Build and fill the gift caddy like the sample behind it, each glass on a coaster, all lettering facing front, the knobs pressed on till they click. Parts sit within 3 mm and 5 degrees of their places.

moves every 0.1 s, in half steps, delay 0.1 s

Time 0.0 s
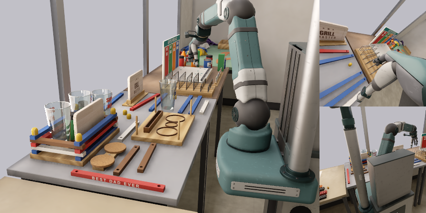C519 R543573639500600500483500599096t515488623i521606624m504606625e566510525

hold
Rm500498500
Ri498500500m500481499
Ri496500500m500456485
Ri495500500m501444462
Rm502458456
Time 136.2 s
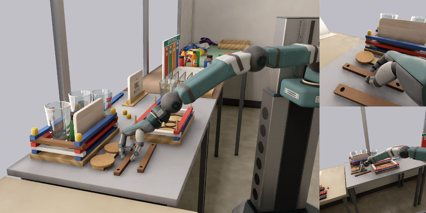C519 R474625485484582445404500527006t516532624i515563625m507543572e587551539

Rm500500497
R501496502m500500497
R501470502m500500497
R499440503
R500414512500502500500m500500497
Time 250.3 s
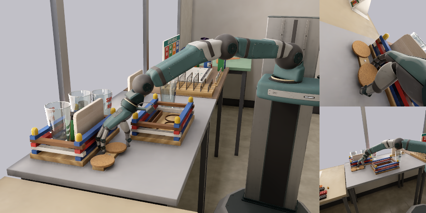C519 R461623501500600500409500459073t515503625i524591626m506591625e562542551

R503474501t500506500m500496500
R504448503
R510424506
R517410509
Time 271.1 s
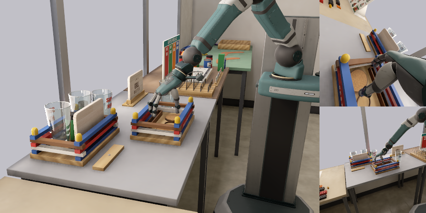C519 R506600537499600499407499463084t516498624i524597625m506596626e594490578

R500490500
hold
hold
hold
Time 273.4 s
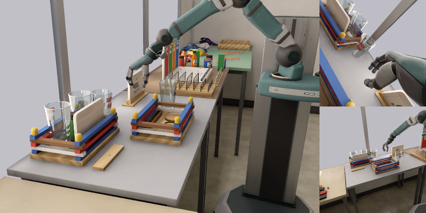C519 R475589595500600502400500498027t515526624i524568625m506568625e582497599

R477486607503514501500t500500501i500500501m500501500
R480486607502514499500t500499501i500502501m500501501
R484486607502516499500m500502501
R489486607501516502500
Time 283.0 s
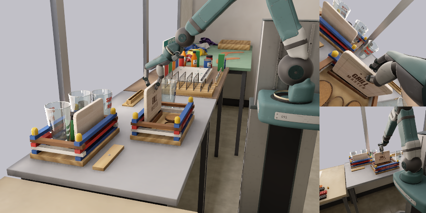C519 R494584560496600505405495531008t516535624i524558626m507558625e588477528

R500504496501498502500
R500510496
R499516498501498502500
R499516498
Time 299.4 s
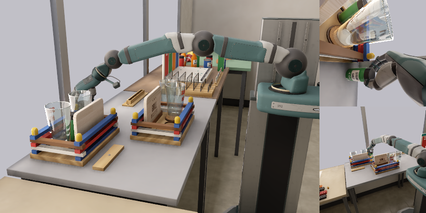C519 R419600567479588542411500455034t515523624i524572625m506572625e542538553

R504414500m500489497
R506406499
R507402501
R511402499
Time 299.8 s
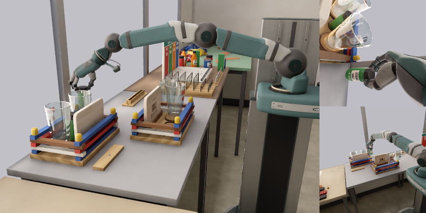C519 R421580567479588542411500455034t515523624i524572625m506572625e544529553

R523400496
R540402494
R568424490
R590450484500500500500
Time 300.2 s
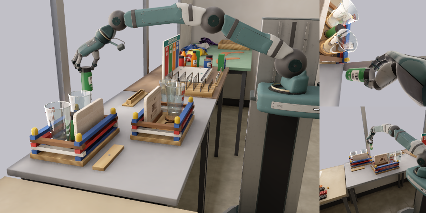C519 R429563566478588542411500455034t515523624i524572625m506572625e553510552

R604476481500498500500
R609492482
R612500483
R611502481
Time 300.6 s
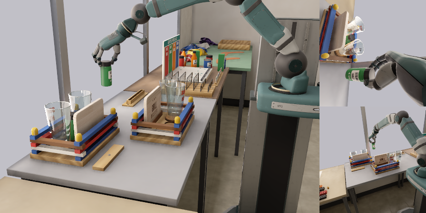C519 R455560561477588542411499454034t515523624i524572625m506572625e573488549

R609502482499498498500
R608502483
R609500485
R609500485500498496500
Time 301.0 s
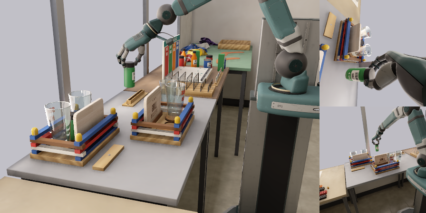C519 R479560557476588542412499453034t515523624i524572625m506572625e593477547

R610502484
R609502485499498498500
R607506486
R602514489501498497500
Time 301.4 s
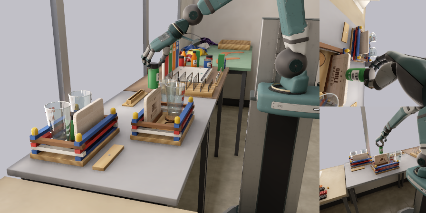C519 R503561554476588541413499451034t515523624i524572625m506572625e614471546

R577536491
R549556493
R521562497499500498500
R506556499
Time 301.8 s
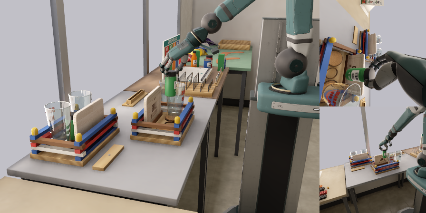C519 R513572553476588541413499451034t515523624i524572625m506572625e620471545

R500534500
hold
hold
hold
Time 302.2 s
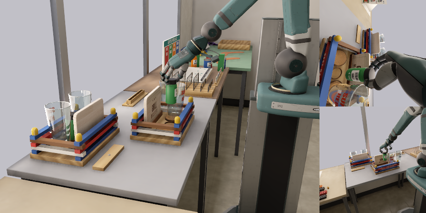C519 R513575553477588541413500451034t515523624i524572625m506572625e617471546

R502522499499500503500
R503548501501500506500
R503568501
R502576499
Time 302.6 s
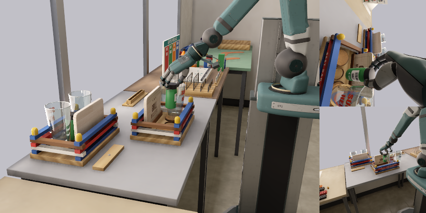C519 R513586553474587541413498451034t515523624i524572625m506572625e609472546

R502568499
R500552500
R502530499
hold
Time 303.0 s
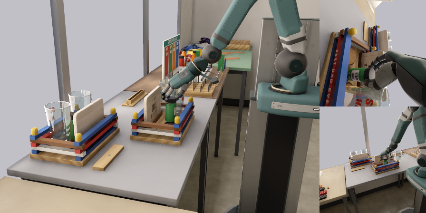C519 R513596553474587541413498451034t515523624i524572625m506572625e598475546

hold
R500498500
hold
R500502500498502501500
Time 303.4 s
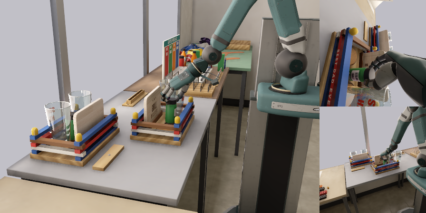C519 R513596553474587541413497451034t515523624i524572625m506572625e598475546

R500506500497502499500
R498514501
R498518501499502498500
R498510501494506497500
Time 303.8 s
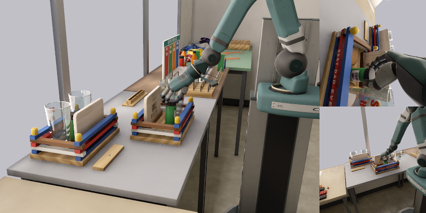C519 R513599553475588540412498452034t515523624i524572625m506572625e595476547

R498502501491510496500
R498498501485514494500
R498496501483518494500
R497498502483520494500
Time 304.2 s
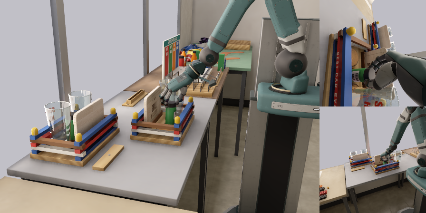C519 R513599553483593534408497462034t515523624i524572625m506572625e595476547

R497498504483520494500
R498498501488516495500
R500498500492510498500t501515497i499492499m500492498
Rt500505499i500497499m500497499
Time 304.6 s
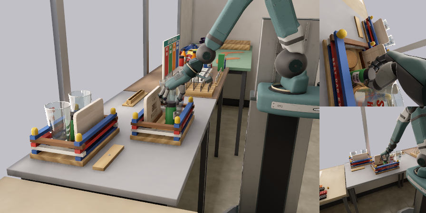C519 R512599553490596526404497474035t515523624i524572626m506572625e595476547

R499500498497502499500t500499500i500501500m500501500
Rt500497500i500504500m500503500
Rt500496500i500506500m500505500
Rt500493500i500507500m500507500
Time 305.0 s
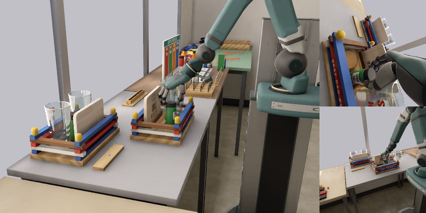C519 R512599553490596525403497474043t515519624i524576626m506576625e595476547

Rt500495500i500504500m500504500
Ri500501500
hold
hold
R502472499t500488500i500511500m500511500
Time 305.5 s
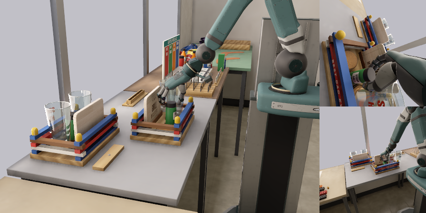C519 R512599553491596525403497474050t515515624i524579626m506579625e595476547

R500444500t500477500i500523500m500523500
R503426501t501478500i499519501m500522500
R500420504500502500500
R492428518496510497500t500495499i500504499
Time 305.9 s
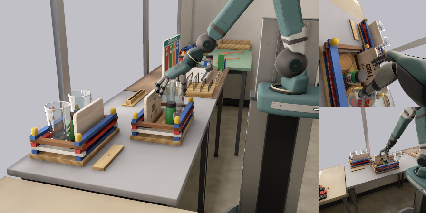C519 R512582554491596525403497476094t516492624i523599626m507602626e608473546

R485442534492518498500
R479464548487526498500
R477482557486530499500
R479492560486530499500
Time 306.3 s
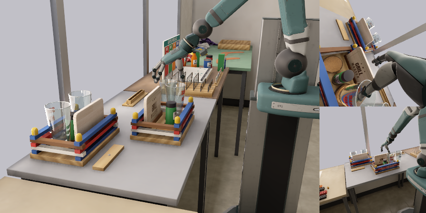C519 R508575564496599517400497496096t515490624i524602625m507603625e610472548

R481496564487530501500
R483500564487532501500
R484500566487532501500
R488500564488530500500
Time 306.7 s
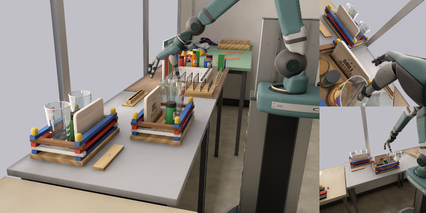C519 R505575575499600508401498517096t515490624i524602625m507603625e605473551

R490500560488528500500
R492500551491522500500
R496500539494516501500
R500500521
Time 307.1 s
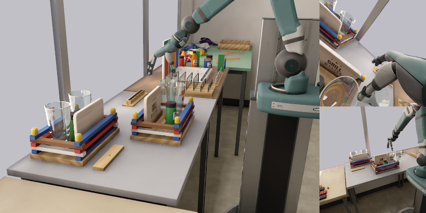C519 R503575586500600500406500535096t515490624i524603625m507603625e601475554

hold
R501498502500500500500
hold
hold
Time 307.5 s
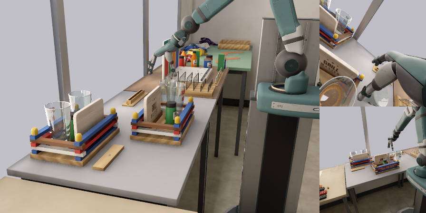C519 R503575586500600500406500535096t515490624i524603625m507603625e601475554

R500500500 B499500499
B490500498
B476500495
B462500492
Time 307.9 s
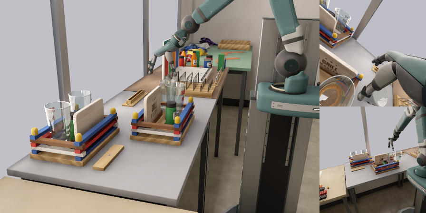C519 R505575594500600500407500536096t515490624i524603625m507603625e602475559

B455500490
B457500490
R499500498 B467500492
B484500496
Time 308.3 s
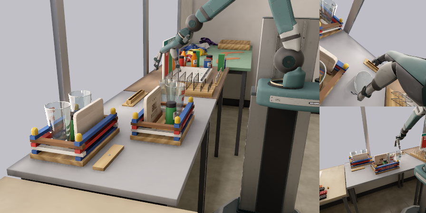C519 R511575613500600500407500538096t515490624i524603625m507603625e607475576

hold
hold
hold
hold
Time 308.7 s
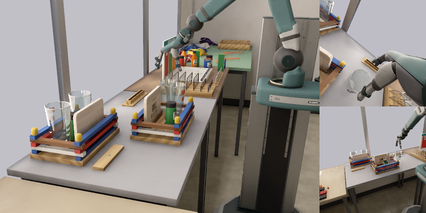C519 R511575613500600500408500538096t515490624i524603625m507603625e608475577

hold
hold
hold
hold
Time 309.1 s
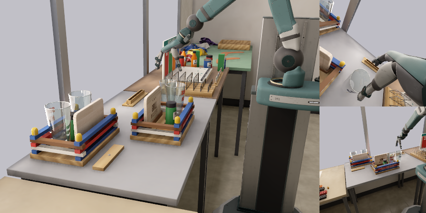C519 R511575613500600500407500538096t515490624i524603625m507603625e608475577

R500518500
R498536501
R499542503
R499538503
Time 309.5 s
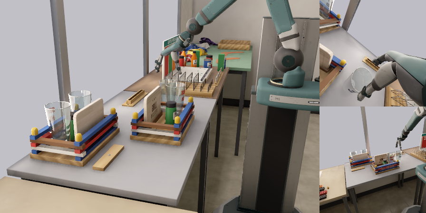C519 R511581613500600500407500538096t515490624i524603625m507603625e604476578

R501522502
R500508500
R500500500
hold
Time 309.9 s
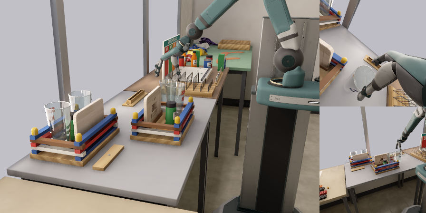C519 R511584613500600500407500538096t515490624i524603625m507603625e603477579

R500502500
R500520500
R500536500
R500540500
R500532500t500506501i500497500m500495500
